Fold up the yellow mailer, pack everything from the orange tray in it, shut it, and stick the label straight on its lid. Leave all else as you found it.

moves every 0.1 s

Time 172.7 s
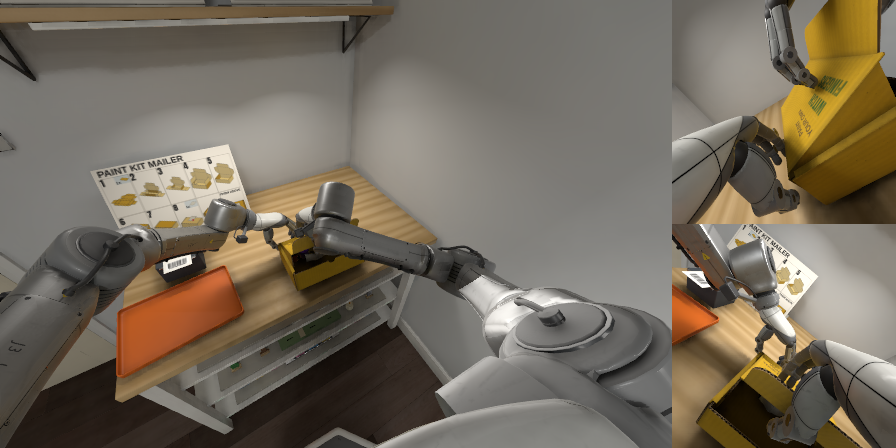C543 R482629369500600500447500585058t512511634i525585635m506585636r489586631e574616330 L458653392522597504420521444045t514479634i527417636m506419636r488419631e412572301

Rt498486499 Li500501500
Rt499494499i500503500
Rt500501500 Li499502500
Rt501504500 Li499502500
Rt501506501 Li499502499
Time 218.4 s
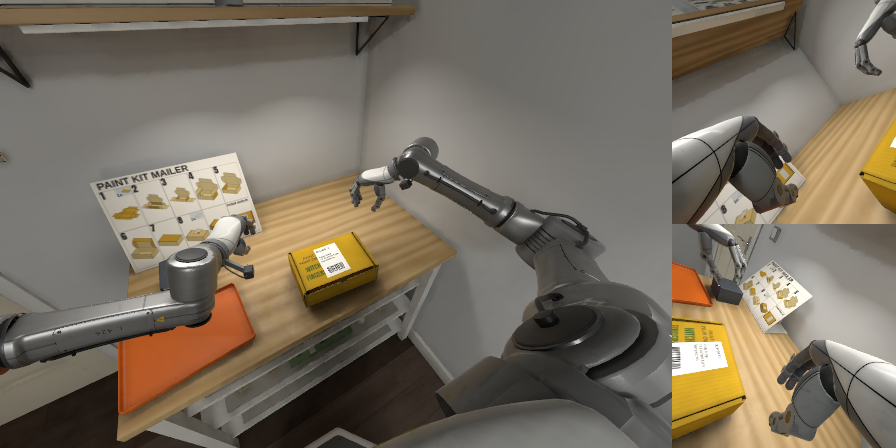C543 R525622402492600504411491544040t514523634i525578635m507579636r489579632e609590326 L439621364500586551499551414030t515473634i525426635m506427635r489426631e366578266

L451500489504492501500e482499472
L441501488504491501500e480501465
L437502488505490501500e481500464
L436501488505490501500
L436500488505490501500
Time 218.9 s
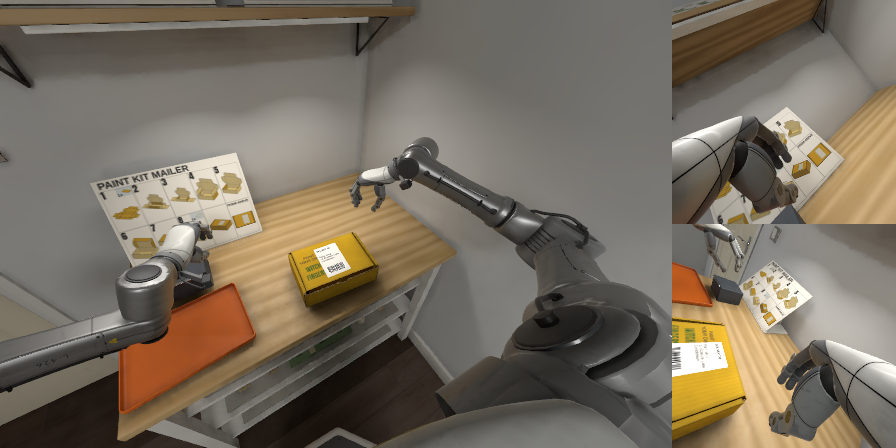C543 R525621402492600504411491544040t514523634i525578635m507579636r489579632e609590326 L410621360490582557512558419030t515473634i525426635m506427635r489426631e356577249

L436501488505490502500e487499466
L436501488505490502500e489497469
L437501488505490501500e491497472
L437501488505490501500e493498474
L437501488505490501500e495499477
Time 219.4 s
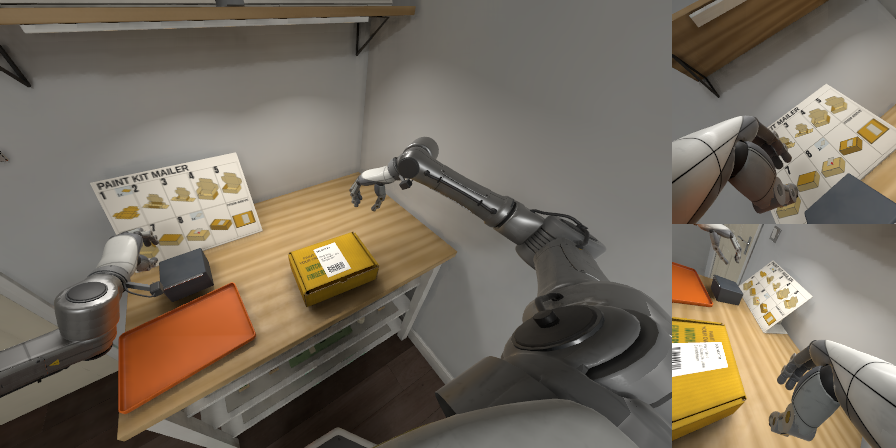C543 R525621402492600504411491544040t514523634i525578635m507579636r489579632e609590326 L377622355479577561524564427030t515473634i525426635m506427635r489426631e350576233

L436501489505490502500e497502480
L438503492505489502500e499505487
L442505497505489501500e501507495
L450509506504493501500e503509504
L458512515
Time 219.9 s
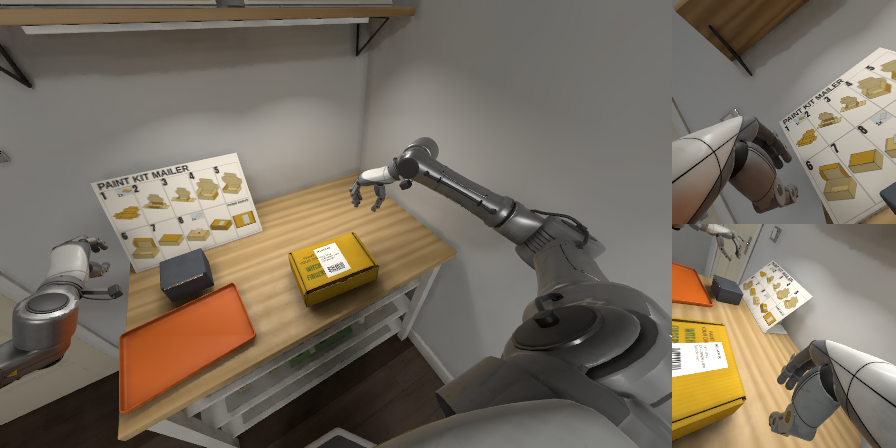C543 R525621402492600504411491544040t514523634i525578635m507579636r489579632e609590326 L346624354467571562534570438030t515473634i525426635m506427635r489426631e350578226

L465515523
L470516529
L474517531e514518534
L476516530e516517536
L481514527e516514535
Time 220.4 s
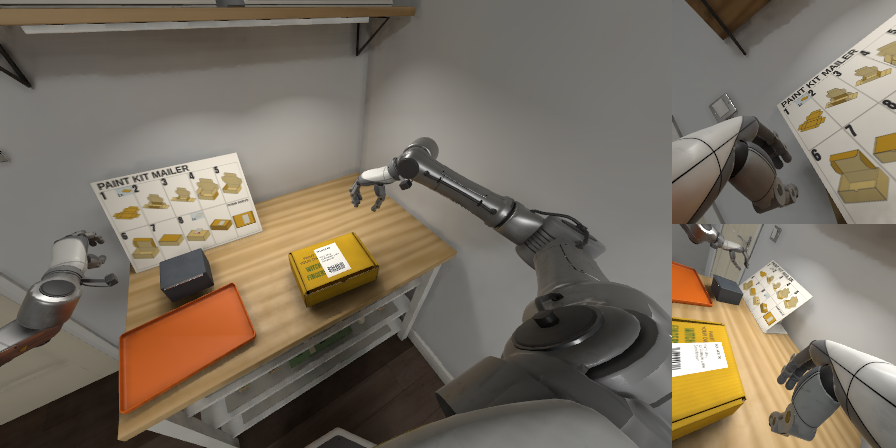C543 R525622402492600504411491544040t514523634i525578635m507579636r489579632e610590326 L329633368466571562534571438030t515473634i525426635m506427635r489426631e355586239

L486512523e517514531
L489510522e518513531
L492510521e519510532
L498508518
L505504514
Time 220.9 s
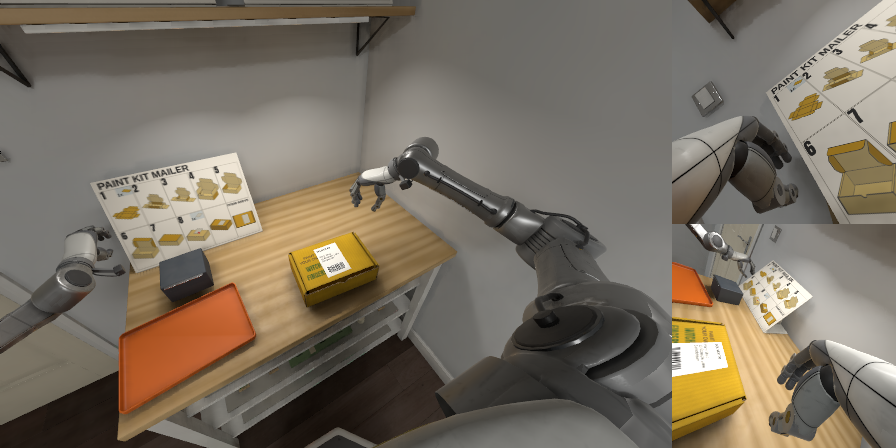C543 R525621402492600504411491544040t514523634i525578635m507579636r489579632e610590326 L323639380466571562534571438030t515473634i525426635m506427635r489426631e363591253

L511501509
L514500506
L516499505
L516498505
L516498505
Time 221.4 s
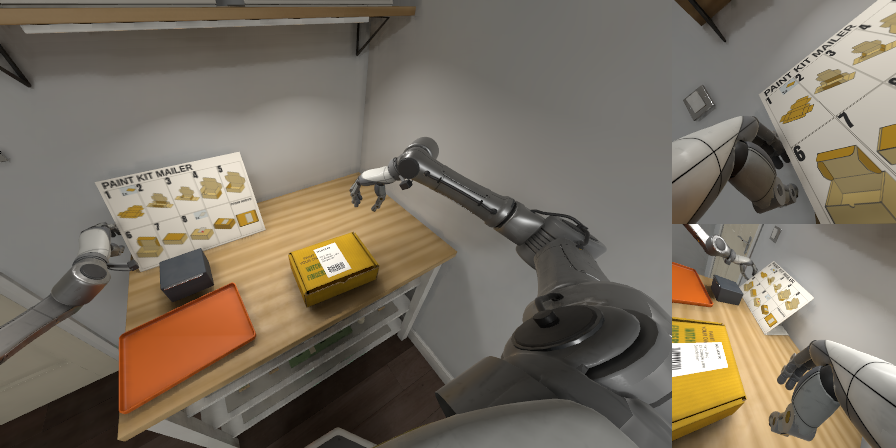C543 R525621402492600504411491544040t514523634i525578635m507579636r489579632e610590326 L329640384466571562534571438030t515473634i524426635m506427635r489426631e366593256

L516498505
L515498505
L516498505
L515498504
L515499504i501501500e505500507
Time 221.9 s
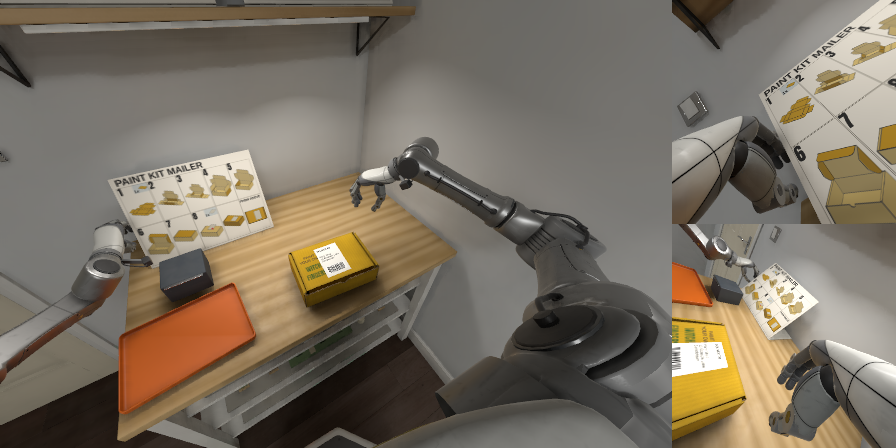C543 R525621402492600504411491544040t514523634i525578635m507579636r489579632e610590326 L336640386466571562534571438030t515473634i524426635m506427635r489426631e368595257

L515499504
L514498505
L509499502
hold
L500499498
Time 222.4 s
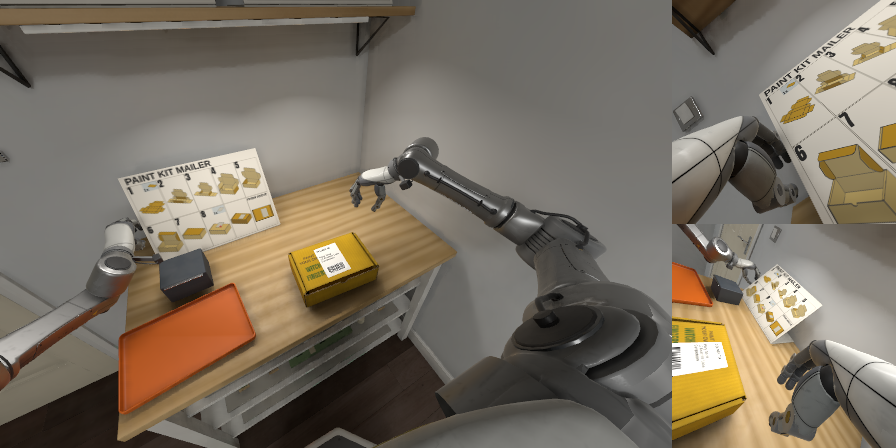C543 R525622402492600504411491544040t514523634i525578635m507579636r489579632e609590326 L342640389466571562534571438029t515472634i525427635m506427635r489426631e369595258

Li500499500
L499499498
L495498494
L491497488
L497491480
L507484473
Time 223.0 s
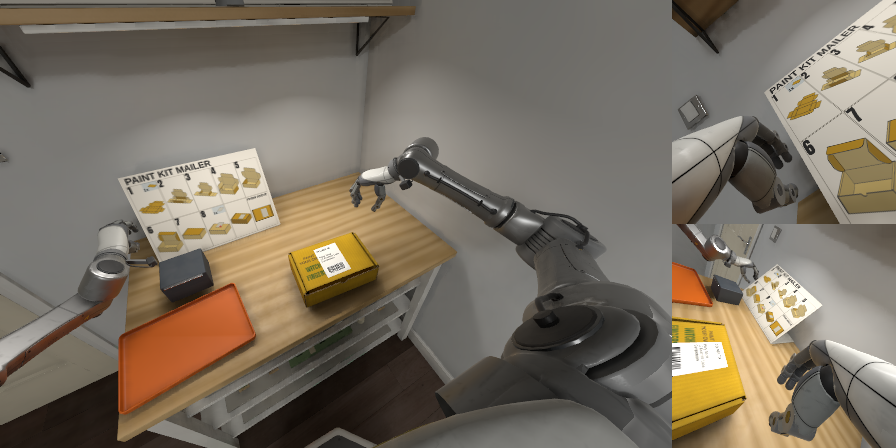C543 R525622402492600504411491544040t514523634i525578635m507579636r489579632e610590326 L340639384466571562534571438030t515472634i525426635m506427635r489426631e366595254

L514478466e478486468
L518476461e477482466
L519478457e479482465
L518484455499500499500
L516492451494500497500
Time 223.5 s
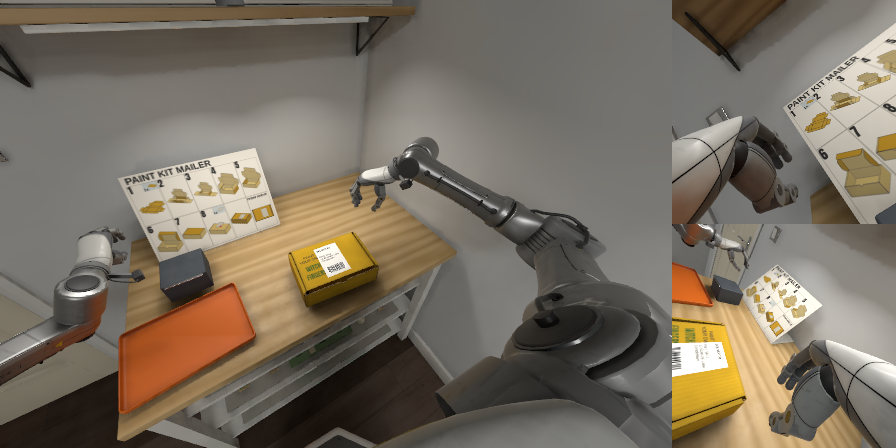C543 R525621402492600504411491544040t514523634i525578635m507579636r489579632e609590326 L348629365466571562534571438030t515472634i525426635m506427635r489426631e354586236

L514500447489500494500e484474463
L513506445487500492500e486471465
L512509444486500492500e489473467
L512512443486500492500e491474466
L511512443486500493500e493473467
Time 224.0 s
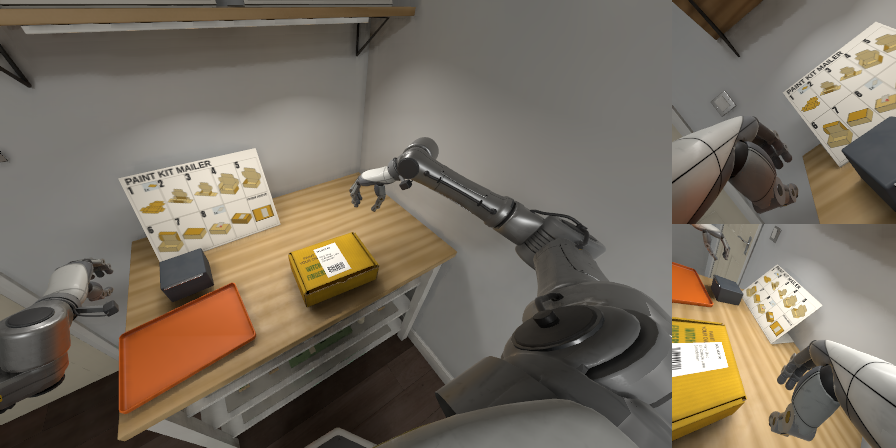C543 R525621402492600504411491544040t514523634i525578635m507579636r489579632e609590326 L354632340474584547541554426030t515472634i525426635m506427635r489426631e347573217

L511512443486500492500e495472468
L511512443486501492500e498474470
L511512443486500492500e499473471
L511512444486500492500e501475474
L511514449486500492500e501477479
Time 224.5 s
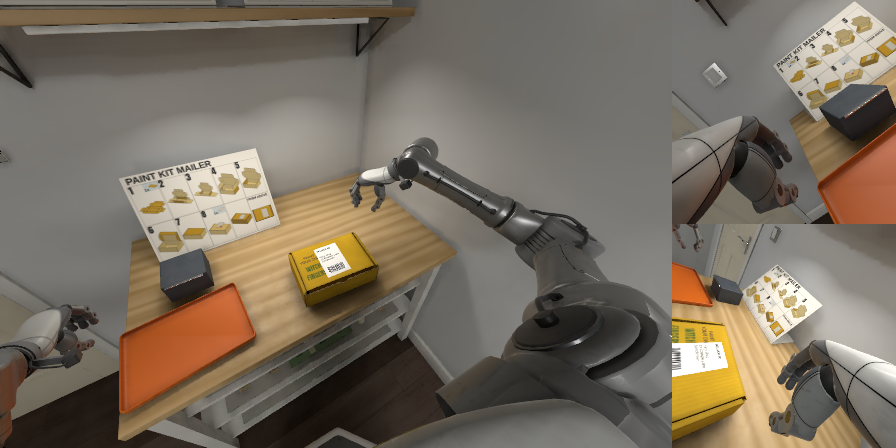C543 R525622402492600504411491544040t514523634i525578635m507579636r489579632e609590326 L360639308487596524546527416030t515472634i525426635m506427635r489426631e346560200

L509517456487500493500
L507523469
L504527482497500498500
L503533491
L501533497
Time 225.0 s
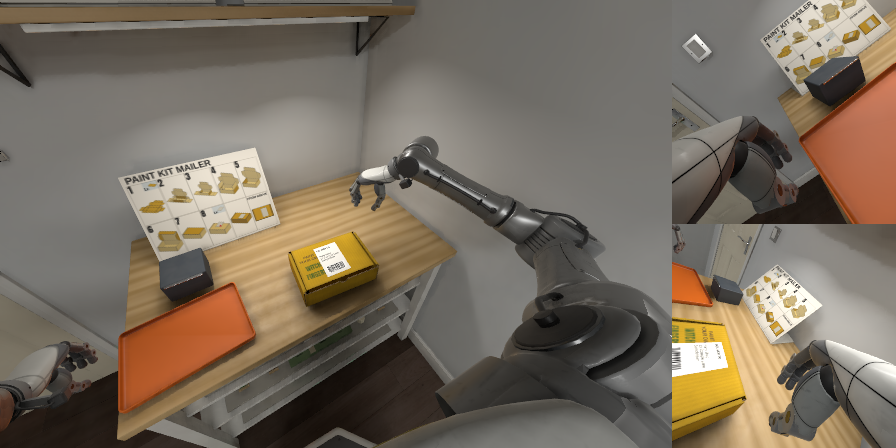C543 R525621403492600504411491544040t514523634i525578635m507579636r489579632e609590327 L363651293493599513548514413030t515472634i525426635m506427635r489426631e347560196

L503529500
L506522502
L509512504
L512504505
L513500506
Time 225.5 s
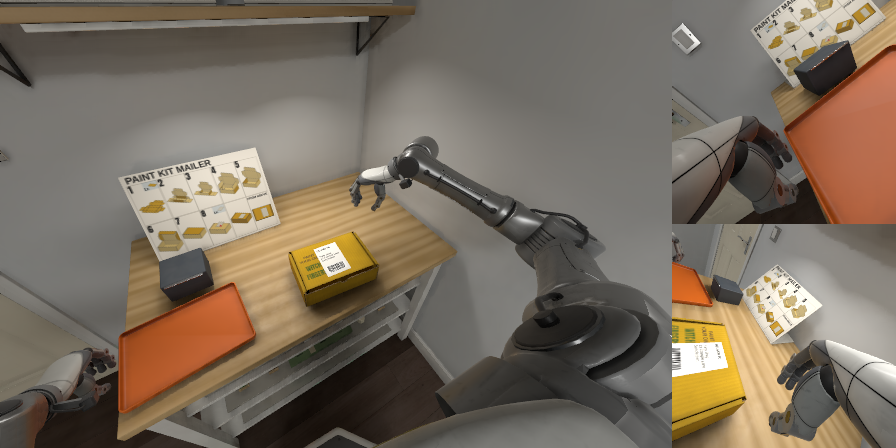C543 R525621402492600504411491544040t514523634i525578635m507579636r489579632e609590327 L367661295494599513548514413030t515472634i525426635m506427635r489426631e347569199

L514499507e500506514
L513499507
L514499507i499500500
L515499507
L519499508
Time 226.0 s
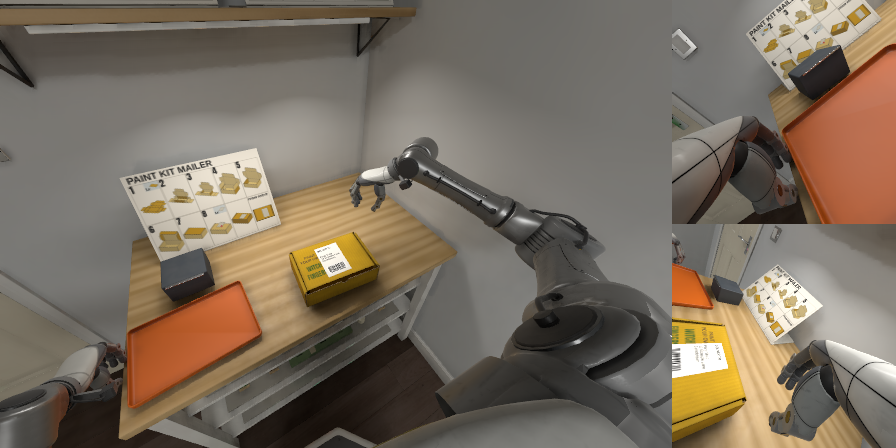C543 R526621403492600504411491544040t514523634i525578635m507579636r489579632e610590327 L371662298492599512547514413031t515473634i525426635m506427635r489426631e348572204

L520499508
Lt500498500
L519500506501499497500
L519500506t501497500
Lt501496500i501500500
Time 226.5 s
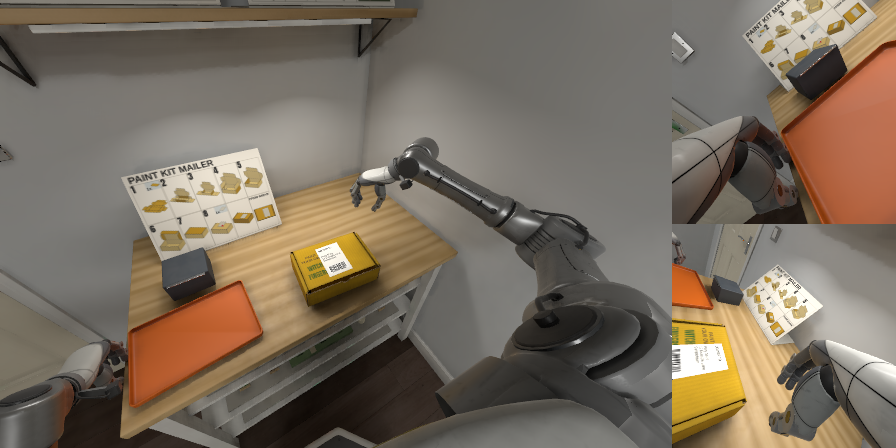C543 R526621403492600504411491545040t514523634i525578635m507579636r489579632e611590327 L372661299490599511545514412032t514475634i524426635m506427635r489426631e349572205

L518499505
L514496503t501495499
L510491501t501494499
L510477501
L510462502t501494499
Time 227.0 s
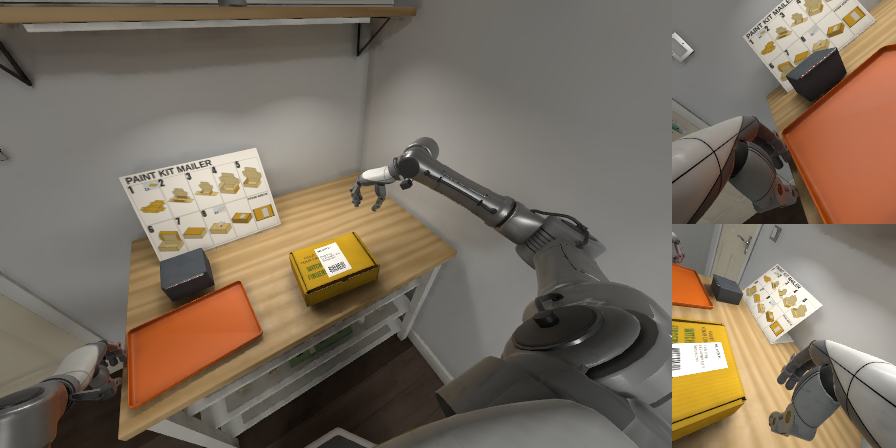C543 R526621403492600504411491544040t514523634i525578635m507579636r489579632e611590326 L373658298493599512545514412029t515471634i525426635m506427635r489426631e348570203

L503455500t500499500e497471497
L499456499t500502500e497468494
L498455499t500503500e498468495
L499456499e499471493
L500461499e500474493
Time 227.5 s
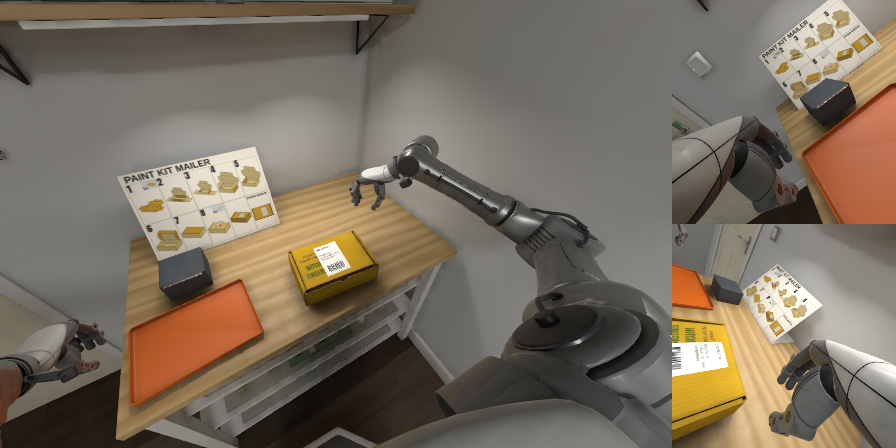C543 R525620402492600504411491544040t514523634i525578635m507579636r489579632e610590327 L373634298493599512548514413029t515472634i525426635m506427635r489426631e346554199

L500469499
L501484499
hold
hold
hold
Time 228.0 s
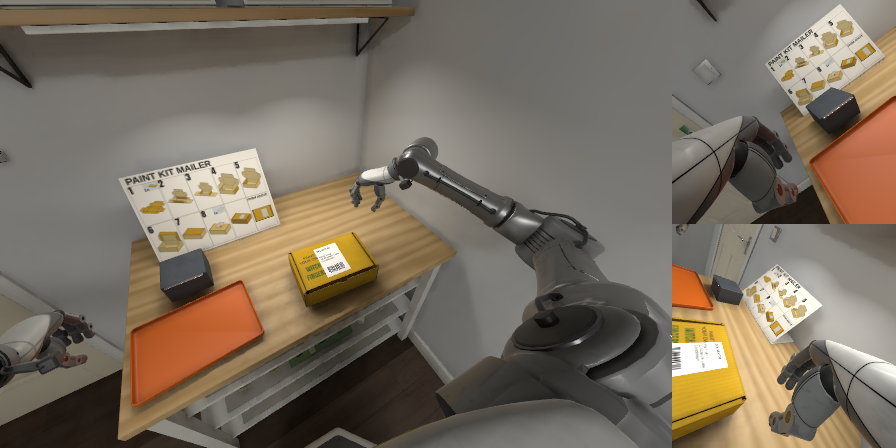C543 R525622403492600504411491544040t514523634i525578635m507579636r489579632e609590326 L373628298493599512548514413030t515472634i525426635m506427635r489426631e346549198

hold
hold
hold
hold
hold
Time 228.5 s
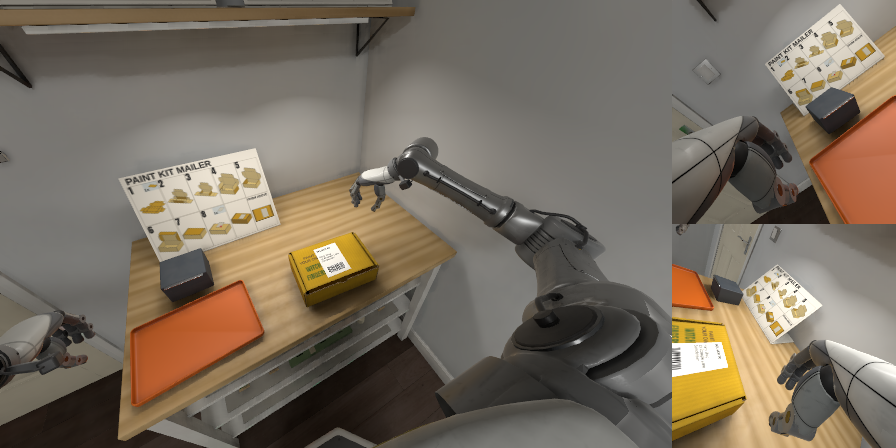C543 R525621402492600504411491544040t514523634i525578635m507579636r489579632e609590326 L373628298493599512548514413030t515472634i525426635m506427635r489426631e346549198

hold
hold
hold
hold
hold
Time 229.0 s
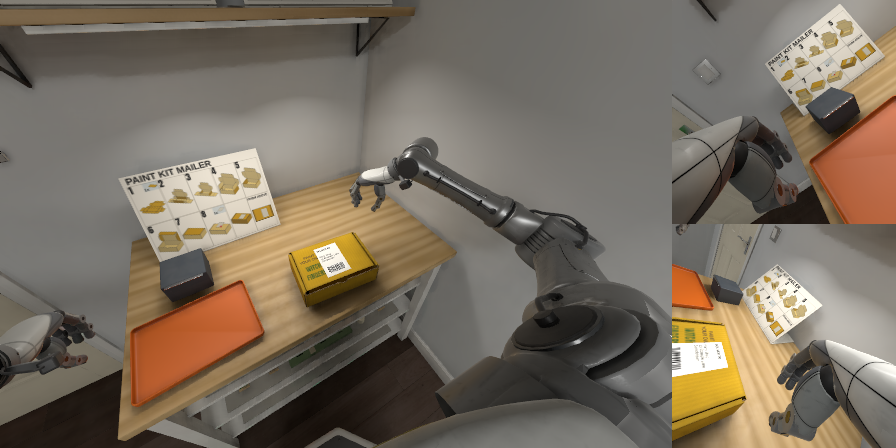C543 R525621402492600504411491544040t514523634i525578635m507579636r489579632e609590326 L373628298493599512548514413030t515472634i525426635m506427635r489426631e346549198

done
